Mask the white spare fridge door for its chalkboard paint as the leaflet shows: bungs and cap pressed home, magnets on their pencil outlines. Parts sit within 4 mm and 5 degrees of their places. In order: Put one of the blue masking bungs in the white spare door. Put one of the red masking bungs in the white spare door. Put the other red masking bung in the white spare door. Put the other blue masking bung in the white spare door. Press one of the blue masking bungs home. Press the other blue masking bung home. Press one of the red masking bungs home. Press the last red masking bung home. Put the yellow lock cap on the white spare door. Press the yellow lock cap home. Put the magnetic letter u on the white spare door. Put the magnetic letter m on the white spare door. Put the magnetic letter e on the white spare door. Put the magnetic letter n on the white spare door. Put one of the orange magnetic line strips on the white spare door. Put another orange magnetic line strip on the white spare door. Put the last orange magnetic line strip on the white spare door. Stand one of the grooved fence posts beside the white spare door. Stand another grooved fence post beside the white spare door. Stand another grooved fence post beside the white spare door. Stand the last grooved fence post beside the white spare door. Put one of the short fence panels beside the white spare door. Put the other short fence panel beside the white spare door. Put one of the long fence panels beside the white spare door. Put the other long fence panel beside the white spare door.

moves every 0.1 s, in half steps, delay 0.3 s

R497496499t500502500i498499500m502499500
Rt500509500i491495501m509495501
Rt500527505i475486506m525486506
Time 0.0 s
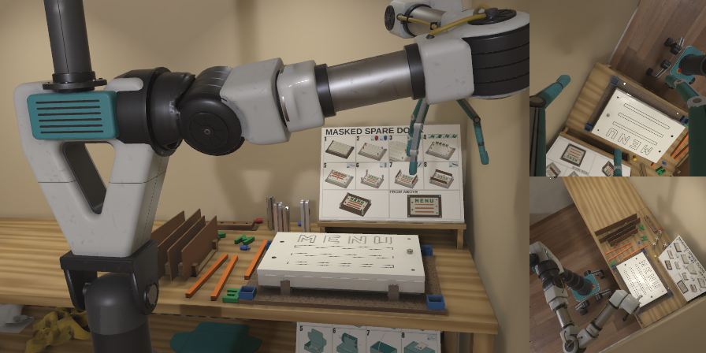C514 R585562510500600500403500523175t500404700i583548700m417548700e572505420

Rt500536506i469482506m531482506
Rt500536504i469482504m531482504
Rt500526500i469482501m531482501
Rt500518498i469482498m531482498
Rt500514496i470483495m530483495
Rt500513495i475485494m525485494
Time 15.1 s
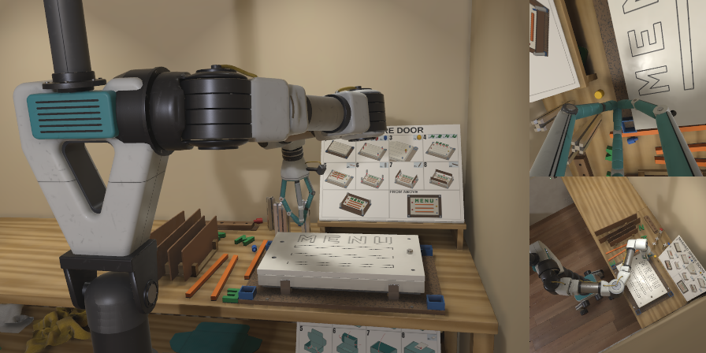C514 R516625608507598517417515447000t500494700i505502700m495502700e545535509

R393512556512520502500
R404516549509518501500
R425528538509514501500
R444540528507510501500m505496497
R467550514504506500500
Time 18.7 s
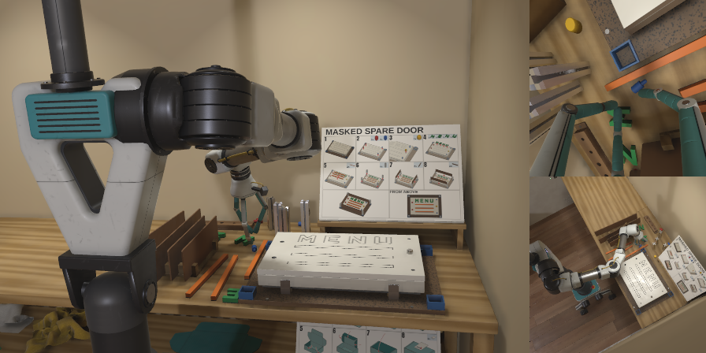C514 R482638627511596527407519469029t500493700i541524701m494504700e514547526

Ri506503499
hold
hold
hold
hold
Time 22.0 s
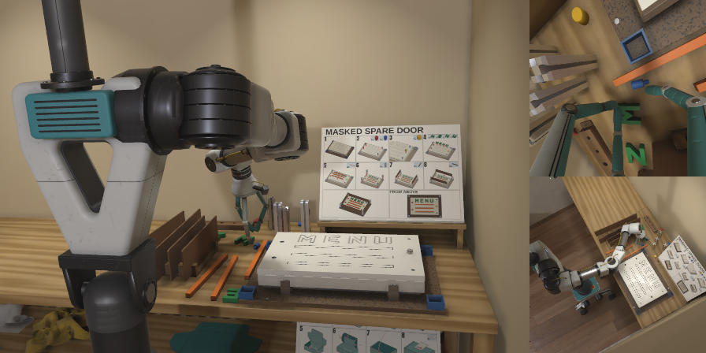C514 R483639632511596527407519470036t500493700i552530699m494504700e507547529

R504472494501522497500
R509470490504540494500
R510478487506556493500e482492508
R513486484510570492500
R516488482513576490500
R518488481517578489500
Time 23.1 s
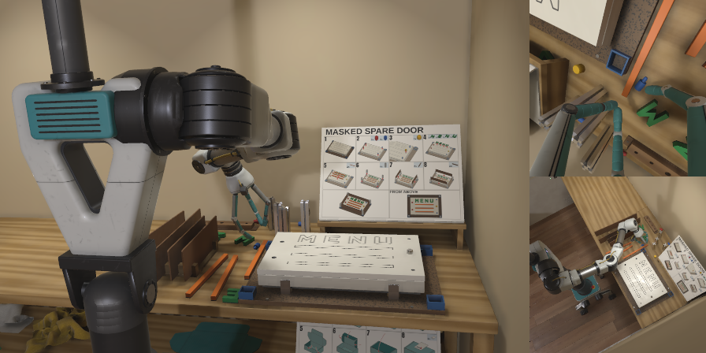C514 R491633628539589521416526547036t500493700i552530699m494504700e501548530

R516490482537568485500
R517492484535560485500
R512504488530546488500
R509514490520530491500
R501514493511516495500
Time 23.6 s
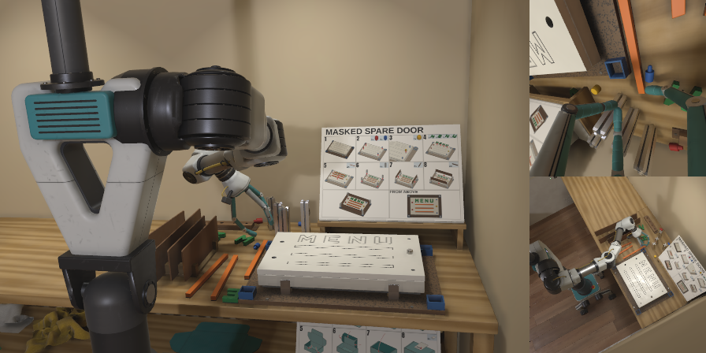C514 R496631624557580517451516586036t500493700i552530699m494504700e495551531

R500506496
hold
hold
hold
R497512497
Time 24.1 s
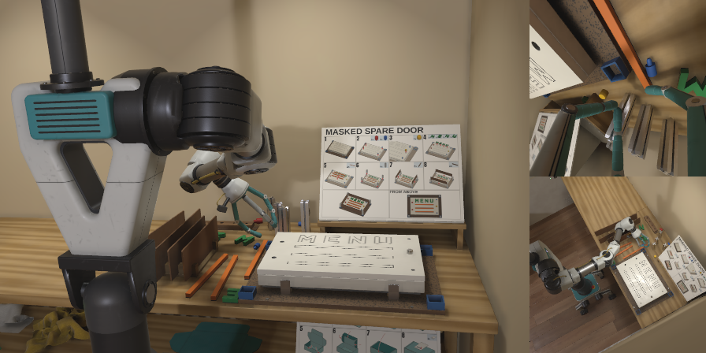C514 R498632623564576515469507595036t500493700i552530699m494504700e489554530

R498528496
R498536496
R499530498
R499518498502500499500
hold
R497500493
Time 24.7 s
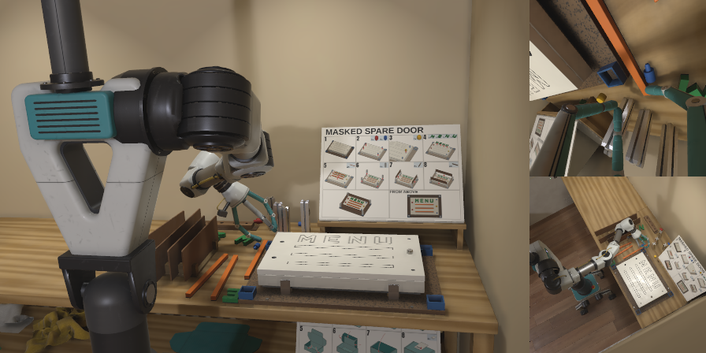C514 R498637623564576515468507595036t500493700i552530699m494504700e486557530

R496498491
R492498486
R490496482
R488496481
R488496481
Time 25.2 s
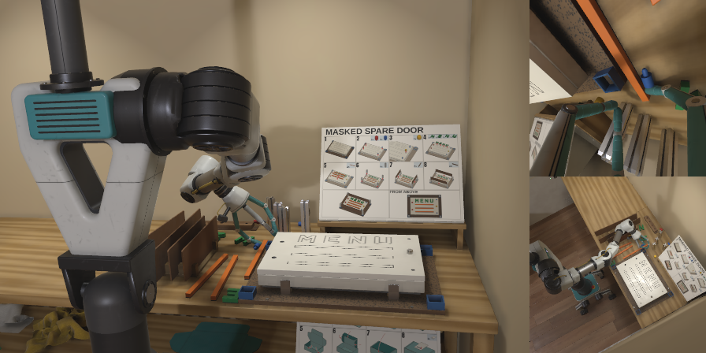C514 R498639622564575516468507595036t500493700i552530699m494504700e486558529

R486498482
R484496483
R484498483
R485496485
hold
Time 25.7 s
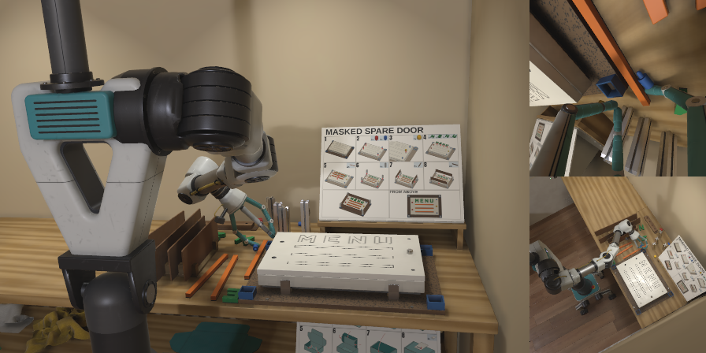C514 R496639619564575516468507595036t500493700i552530699m494504700e490559528

R493494494
R497486497e500488504
R500474500
R500466500
R499466498
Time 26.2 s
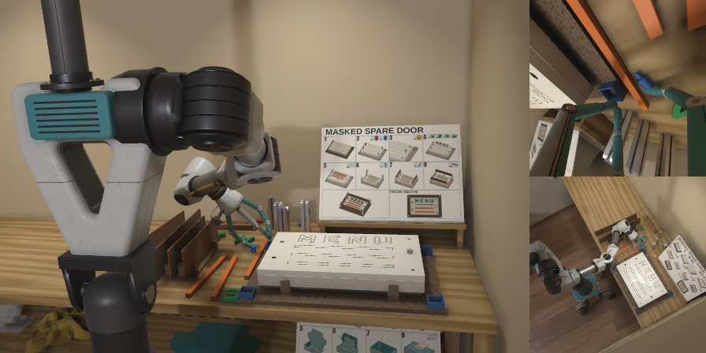C514 R494639617564575516468507595036t500493700i552530699m494504700e491559528

R498476496
R499486498
hold
R497496499
hold
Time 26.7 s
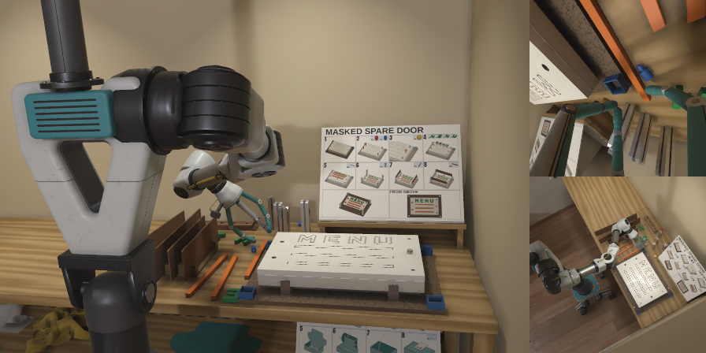C514 R494634617564575516468507595036t500493700i552530699m494504700e494556529

R497496499498498501500
R502496504492492506500
R506496508485482511500
R512496514475470517500
R517498519469460524500
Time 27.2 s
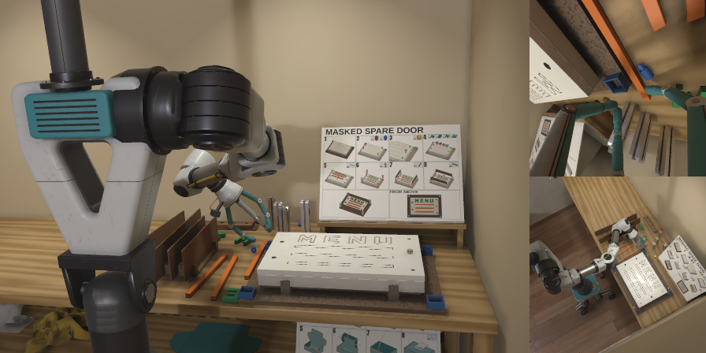C514 R494633617563576516468507594036t500493700i552530699m494504700e494556529

R521498524466452527500
R522496526467446529500
R518496523469446530500
R516498522475452528500
R511508515483464520500
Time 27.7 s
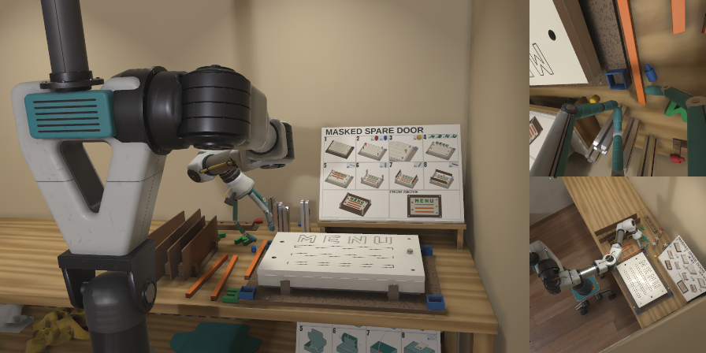C514 R496634621547587513443519580036t500493700i552530699m494504700e499552529

R506518508490476513500
R501516502
hold
hold
hold
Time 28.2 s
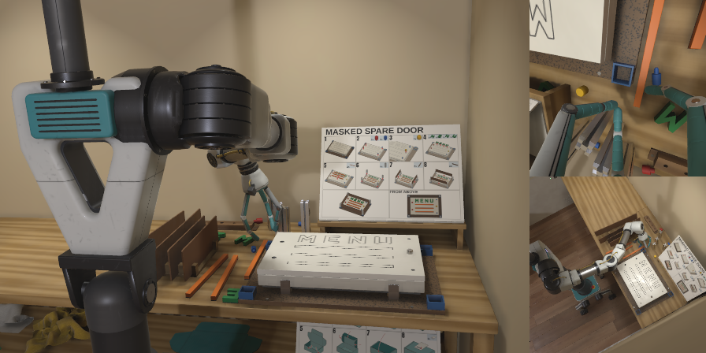C514 R498637625528595510419518556036t500493700i552530699m494504700e501549530

R498512496500498500500
R498526496
R498532496
R497528497502500499500
R498518496
hold
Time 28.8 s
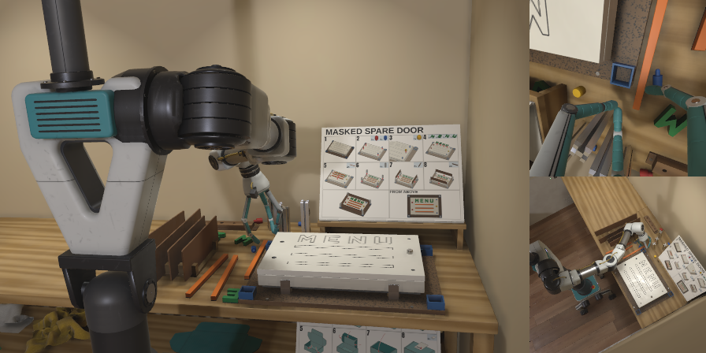C514 R498640625527596510418518555036t500493700i552530699m494504700e500550530

hold
R496498495
R489498494i501501500
R483496490e501496502
R478496488i503502500
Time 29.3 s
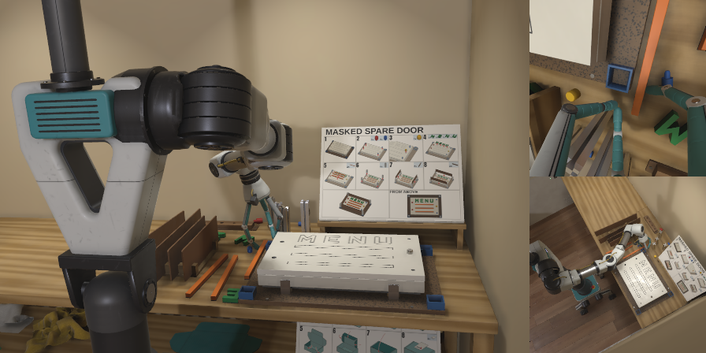C514 R498644625528595511418517555037t500493700i552530699m494504700e499552529

R476496489
R478498488i502501500
R478498490i501500500
R484498492i500499501
R489496494i500499501
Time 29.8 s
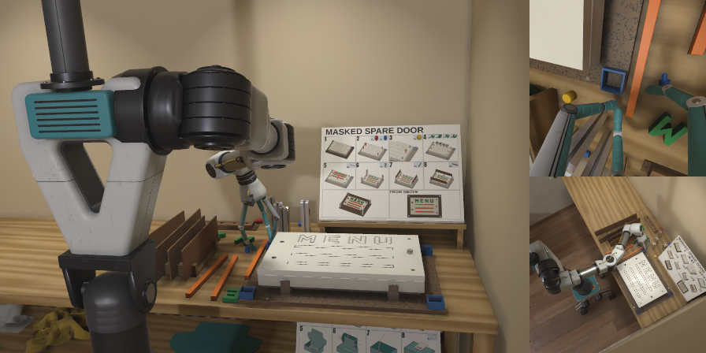C514 R495644624528595511418517555037t500493700i553531699m494504700e500552529

R497486497i499499501
R501474497i500501500
R502464499i500501499
R499464498
R499476498
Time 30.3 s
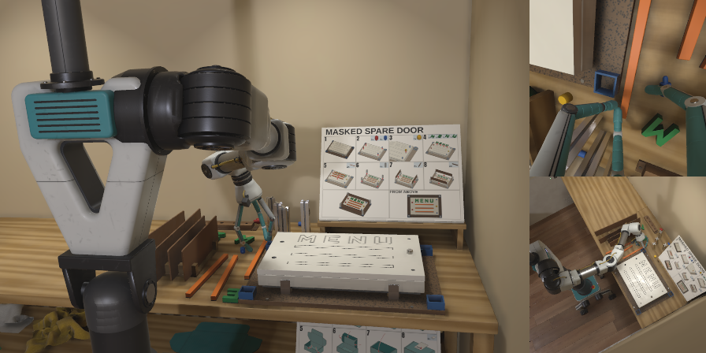C514 R492643622528595511418517555037t500493700i552530700m494504700e501552529

hold
R498494496
hold
hold
Rt500493499i490494500
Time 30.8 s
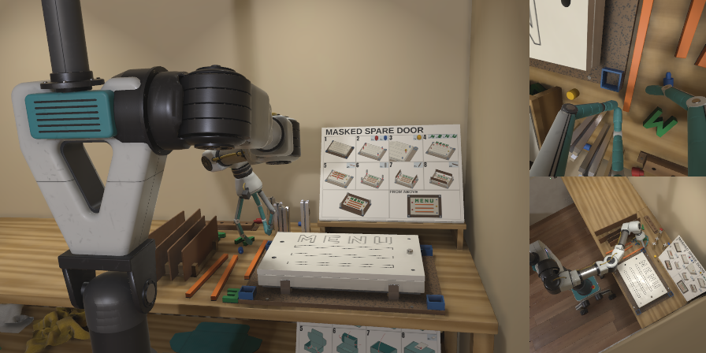C514 R493638623528595511418517555037t500493700i552530699m494504700e503550529

Rt500494499i485491500
Rt500493499i489494502
Rt500490500i491495502
Rt500489501i492495502
Rt500489501i490494501
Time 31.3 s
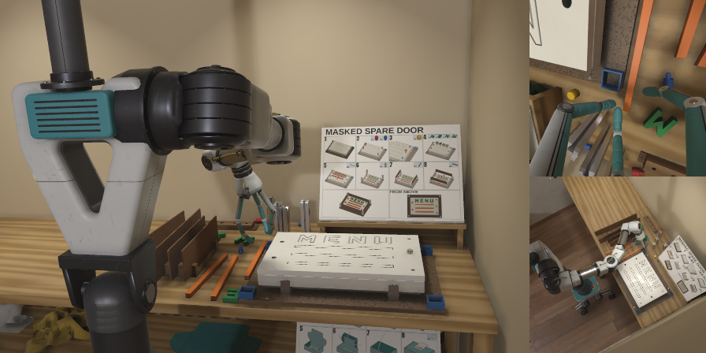C514 R493638623528595511418517555032t500488699i541524700m494503699e503550529

Rt500490500i489494500
Rt500493500i489494500
Ri489494499
Ri489494499
Ri489494499
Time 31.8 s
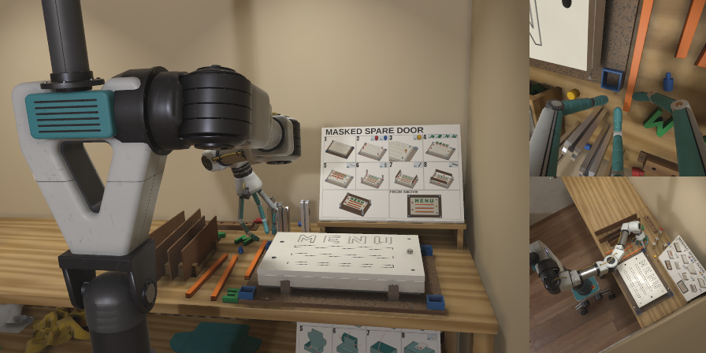C514 R493638623528595511418517555033t500473699i529517702m494503699e503550529

Ri490494499
Ri490494499
hold
hold
hold
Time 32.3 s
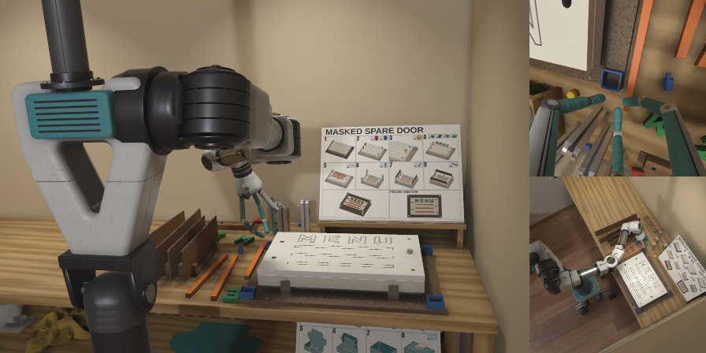C514 R493638623528595511418517555022t500469699i512507701m494503699e503550529

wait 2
R499474498
R499448498
R498414496498498501500
R500394494496498502500e526446506
R502378490494496500500e526436506
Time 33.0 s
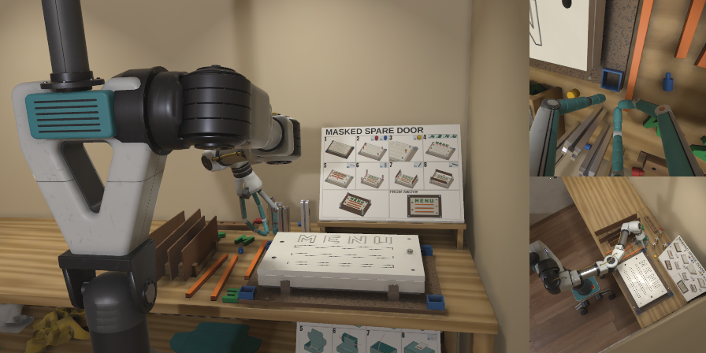C514 R493637622528595511418517555017t500469699i506504700m494503700e504549529

R504372488490496502500e518430507
R506368484488494503500
R507368482484492503500
R510368476482490503500
R511370474478488505500
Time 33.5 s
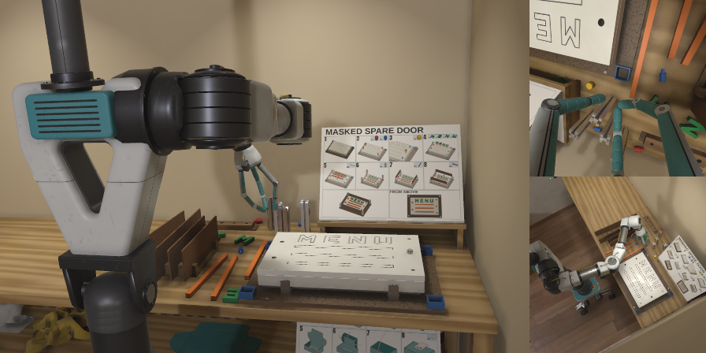C514 R494612621526596508417518552017t500469699i506504700m494503700e511535530

R512370471478488505500
R514372470476488506500
R512378471479488507500e477420507
R511388474479488507500e470406502
R509408479484490504500e470416502
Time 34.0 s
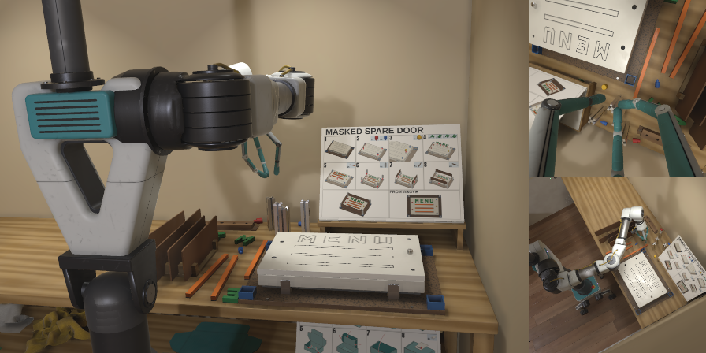C514 R496587616523597498413522544017t500469699i506504700m494503700e511523531

R507430482488494503500e472440501
R502460488493496503500e476474506
R500480494496498502500
hold
hold
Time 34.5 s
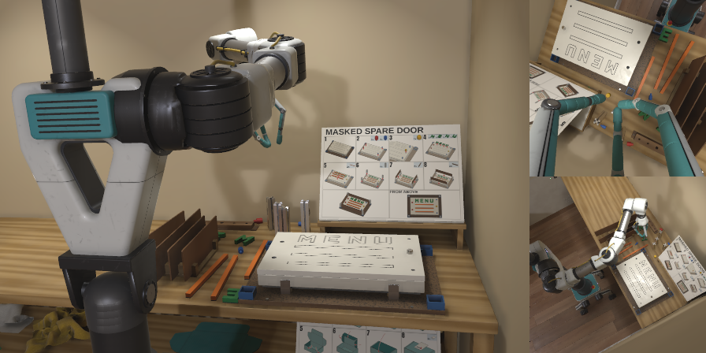C514 R499565611520597486409523533017t500469699i506504700m494503700e507506531

hold
B501503500
B505513500
B511526501
B516539501
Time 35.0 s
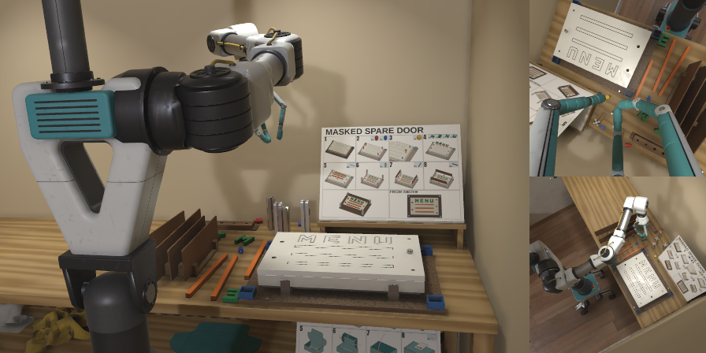C514 R499563610519597485408523532017t500469699i506504700m494503700e506505532

B519549501
B521555501
B522555501
B521552501
B519546501
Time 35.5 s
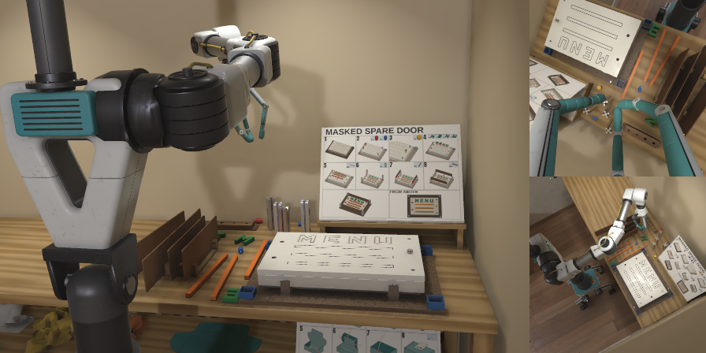C514 R479563624519597485408523532017t500469699i506504700m494503700e484505546

B516537501
B511525501
B505512501
hold
hold
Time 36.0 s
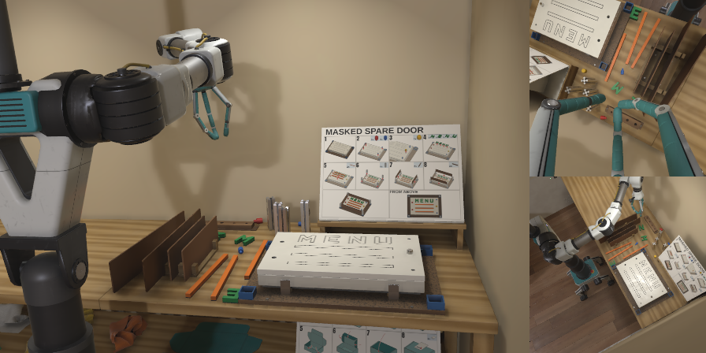C514 R458563638520597485408524531017t500469699i506504700m494503700e468505558

hold
hold
hold
hold
hold
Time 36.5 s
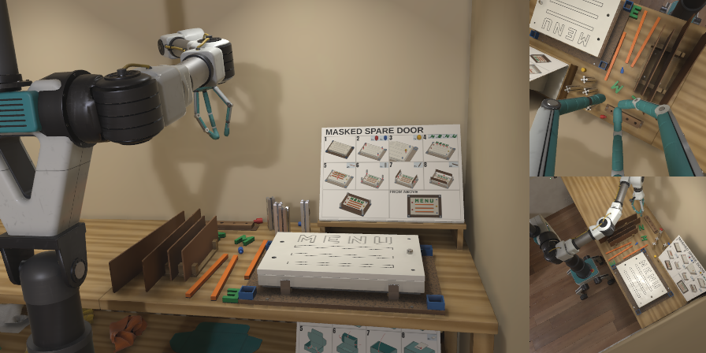C514 R459563638519597485408523531017t500469699i506504700m494503700e467505560

hold
hold
hold
R498498496 B500500500
R497504497e493520505
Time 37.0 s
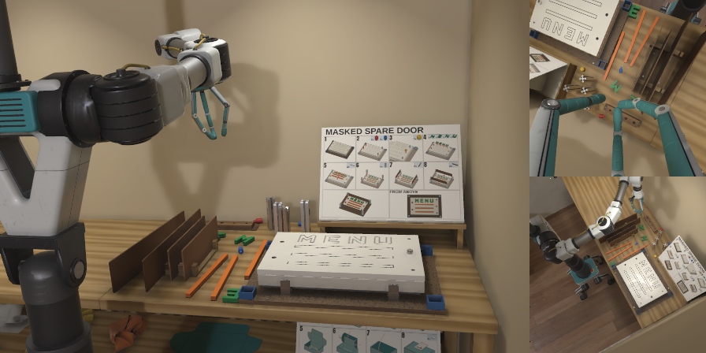C514 R457563639519597485408523531017t500469699i506504700m494503700e465505560

R495516498e492540506
R494530496e492560507
R497542497e492574507
R498552496e494580507
R498562496e497584508
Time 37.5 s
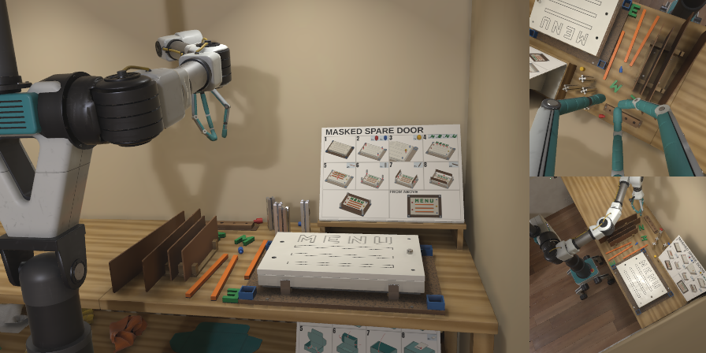C514 R457565639519597485408523531017t500469699i506504700m494503700e465507561

R497566497e498578505
R497564497e500570506
R497556497e502558506
R497552497e502554506
R497548497e504550505
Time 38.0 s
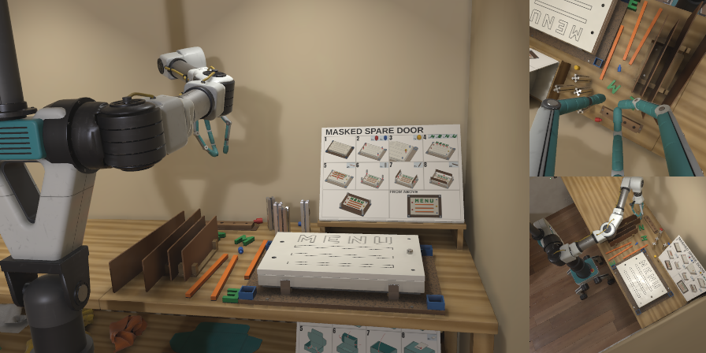C514 R457578639519597485408523531017t500469699i506504700m494503700e466524562

R498550496e505552507
R498542496e504544505
R497526497e500528504
R497516497e498520505
R497522497e500522506
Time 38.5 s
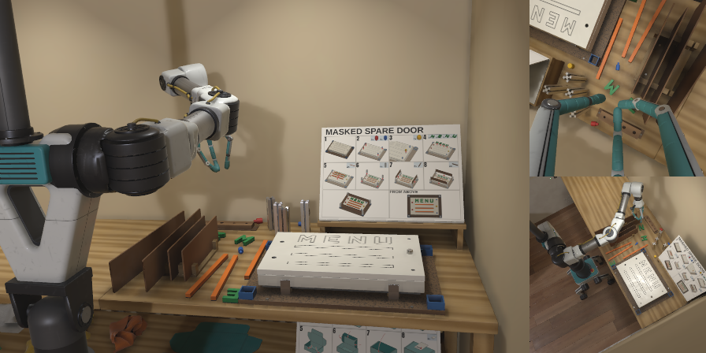C514 R457590639519597485408523531017t500469699i506504700m494503700e468537562

R497536497e505538507
R499540498e507542506
R497538497498500501500e505540507
R497542497e507542508
R497550497e510548509
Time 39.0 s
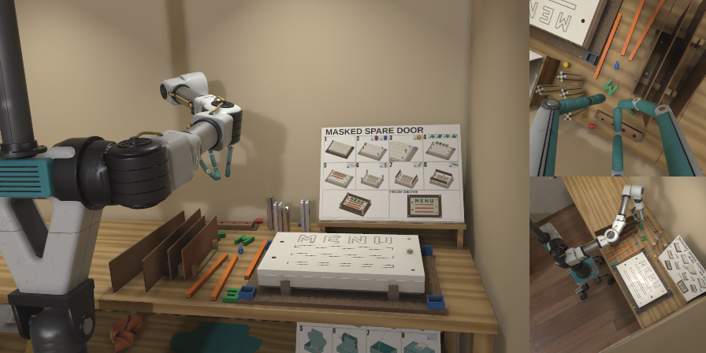C514 R457596639519597485408523531017t500469699i506504700m494503700e469543563

R499552498e515554509
R499552498e516554508
R498548496e518554508
R497546497e518550508
R496538495e517546510
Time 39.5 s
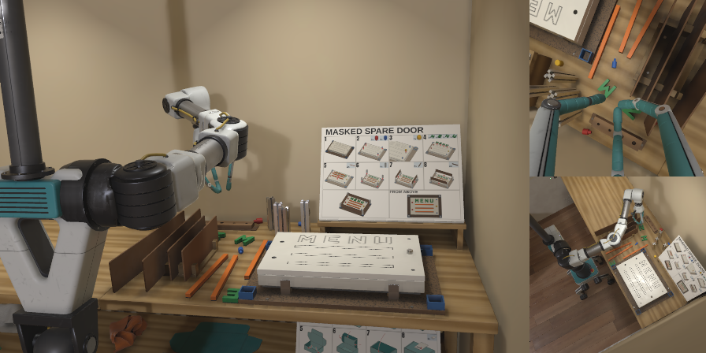C514 R457607639519597484408523531017t500469699i506504700m494503700e472553564

R497526497e514536507
R497510497502500499500e510522504
hold
hold
hold
